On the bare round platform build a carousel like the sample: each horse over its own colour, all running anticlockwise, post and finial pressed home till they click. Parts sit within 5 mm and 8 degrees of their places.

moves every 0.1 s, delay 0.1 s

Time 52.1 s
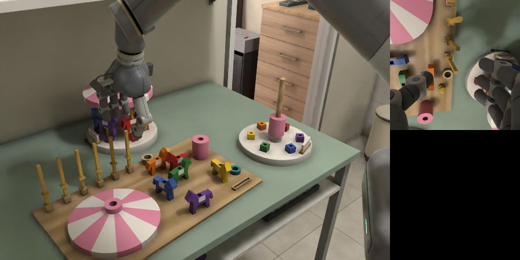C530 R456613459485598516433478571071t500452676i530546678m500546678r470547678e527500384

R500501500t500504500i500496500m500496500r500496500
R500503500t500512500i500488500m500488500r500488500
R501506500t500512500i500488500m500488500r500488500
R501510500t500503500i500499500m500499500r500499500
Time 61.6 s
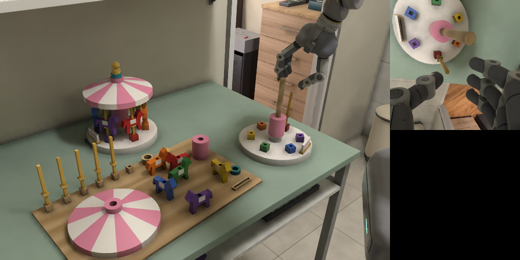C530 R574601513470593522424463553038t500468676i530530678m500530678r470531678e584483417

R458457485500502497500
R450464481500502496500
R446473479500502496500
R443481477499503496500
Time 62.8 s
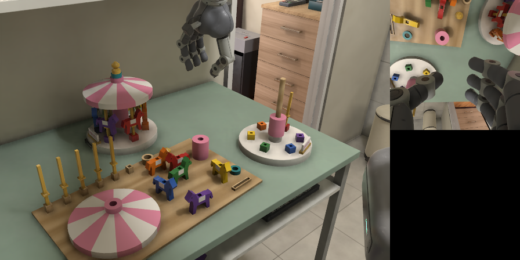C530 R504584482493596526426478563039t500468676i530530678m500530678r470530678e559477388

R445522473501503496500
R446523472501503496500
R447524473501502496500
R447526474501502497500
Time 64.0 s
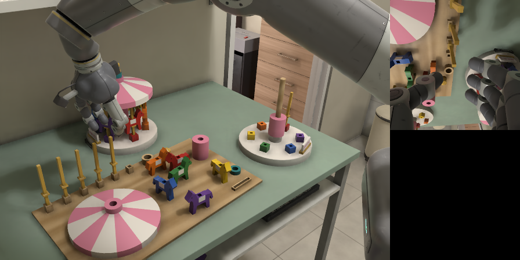C530 R446612453509596528430487570039t500468676i530530678m500530678r470530678e516513380

R499500500500500500500
hold
hold
R500504500t500504500i500495500m500495500r500495500
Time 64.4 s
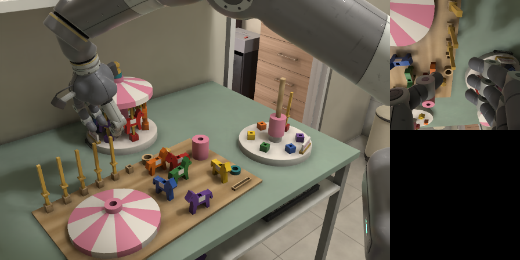C530 R446612452510596528430487570039t500468676i530530678m500530678r470530678e516514380

R500509500t500505500m500494500
R500517500i500495500m500494500r500495500
R500524500t500505500i500495500m500495500r500495500
R500525500t500501500i500499500m500498500r500499500
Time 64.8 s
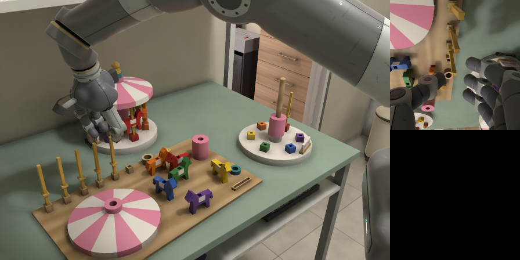C530 R446618452510596528429487570028t500472676i530525678m500525678r470525678e515515380

R500522500t500505499i500497499m500496499r500497499
R501516500t500501500m500498500r500499500
R500509500t500506498i500496499m500496499r500496499
R500504500t500501500i500499500m500499500r500499500
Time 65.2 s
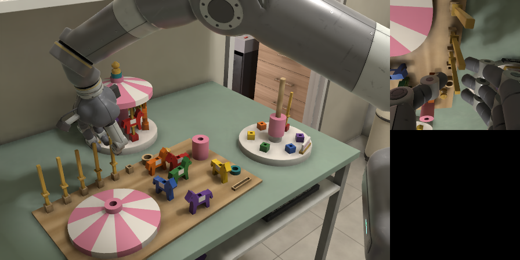C530 R446626452510596528429487570022t500476675i530522678m500521678r470522678e513520381

Rt500505499i500498500m500498499r500497499
Rt500499501i500501500m500502500r500501500
Rt500498501i500501500
Rt500505502i500501501m500496501
Rm500494499r500501501
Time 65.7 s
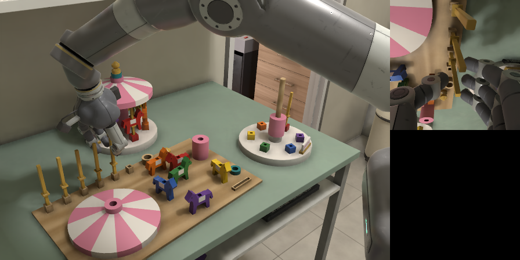C530 R446627452509596528430487570020t500477675i530521677m500521678r470521677e512520381

Rt500507500m500493498
Rm500492497
Rm500493498
Rt500502500m500494499
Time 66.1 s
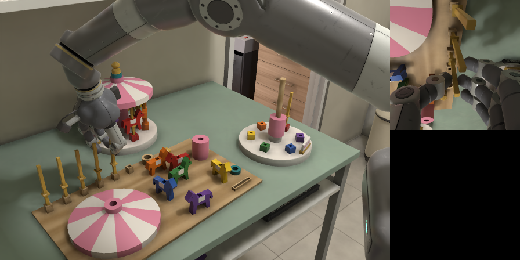C530 R446627452509596528430487570006t500483676i530522678m500513676r470522678e512520381

Rt500504500m500494499
Rt500505499m500493498
Rt500507498m500492497
Rt500508497
hold
Rt500509496
hold
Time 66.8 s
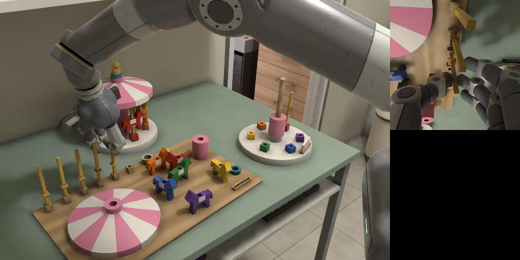C530 R446627452509596528430487570003t500485676i530522678m500512677r470522678e512520381

hold
R500499500
R500498500
R500493500
R500488500
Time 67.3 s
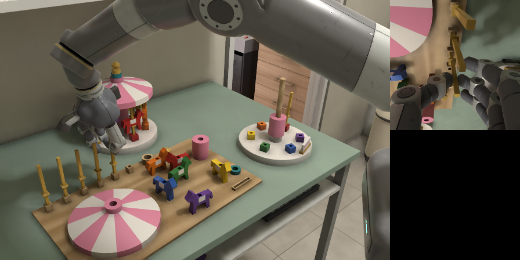C530 R446627452509596528430487570003t500486676i530522678m500512677r470522678e513520381

R500482500
R502477502
R511473507
R521470513
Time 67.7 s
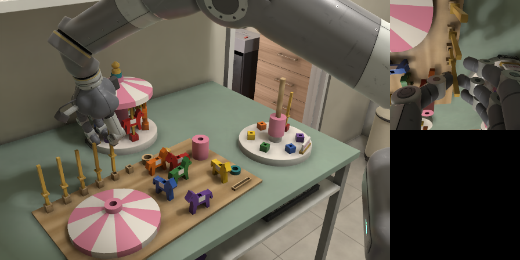C530 R446619453509596528429486570003t500486676i530522678m500512677r470522678e514516381

R534469519e519472500
R544469523
R549471523
R551473523
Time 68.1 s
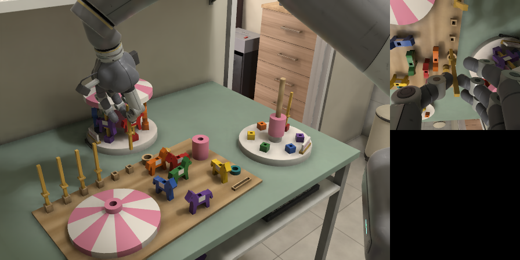C530 R460606460509596528429486570003t500486676i530522678m500512677r470522678e523504381

R553476522
R554477520
R555477519
R555478518
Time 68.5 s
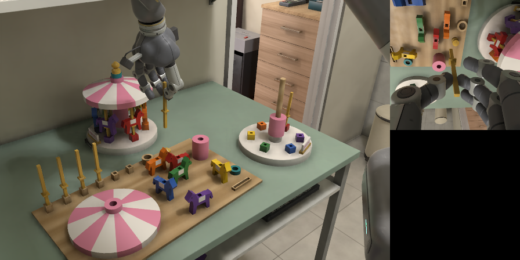C530 R483595470509596528429486569003t500486676i530522678m500512677r470522678e537490382

R555479518
R556480517
R557481516499496499500
R557483516499491499500
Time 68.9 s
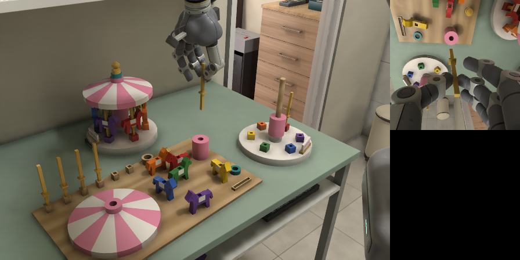C530 R508585478509596528429486570003t500486676i530522678m500512677r470522678e552480383

R559485516499487500500
R559486515499484500500
R560489515499482500500
R560493515499480499500
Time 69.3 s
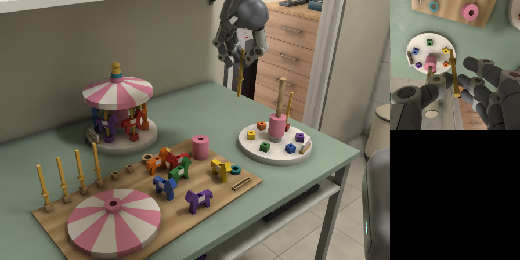C530 R534578485503596528417487555003t500486676i530522678m500512677r470522678e570472384

R558498514500480499500
R557504514501481500500
R555514514501482500500
R551526513501483500500
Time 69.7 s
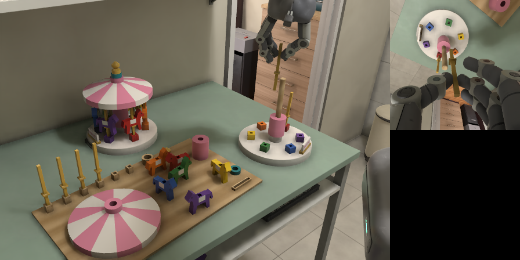C530 R560577492495596527405487528003t500486676i530522678m500512677r470522678e583470385

R541538511501486500500
R532547509501489500500
R522550506501494499500
R513549503
